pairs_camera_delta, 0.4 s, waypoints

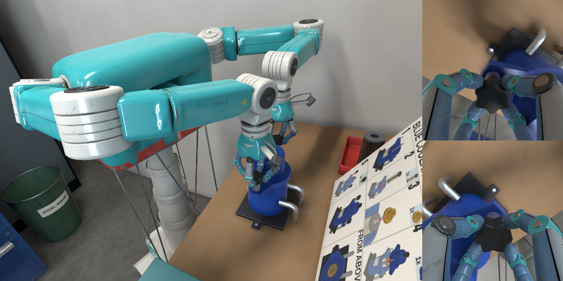R 109 86 603, 11 83 54, -89 -16 44, 30, tips 0 -21 123, 22 0 123, 0 23 123, -22 0 123. L 193 -6 727, 12 83 55, 76 28 -59, 30, tips 0 22 122, 22 0 122, 0 -22 122, -22 0 122. Base. Camera 596, -12 -83 -54

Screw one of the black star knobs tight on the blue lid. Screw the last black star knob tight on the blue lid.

R: position x=-1 y=-2 z=+0 rotation rx=+6.2 ry=+43.7 rz=+28.5 grip=-15 thumb thumb_x=+0 thumb_y=+25 thumb_z=-14 index index_x=-34 index_y=-1 index_z=-22 middle middle_x=+3 middle_y=-33 middle_z=-21 ring ring_x=+32 ring_y=-1 ring_z=-21 | L: position x=+0 y=-1 z=-2 rotation rx=+6.1 ry=+43.5 rz=+28.8 grip=-15 thumb thumb_x=+0 thumb_y=-21 thumb_z=-11 index index_x=-30 index_y=+2 index_z=-18 middle middle_x=-1 middle_y=+29 middle_z=-17 ring ring_x=+31 ring_y=+2 ring_z=-19 | base forward=+0 left=+0 turn_left=+0.0
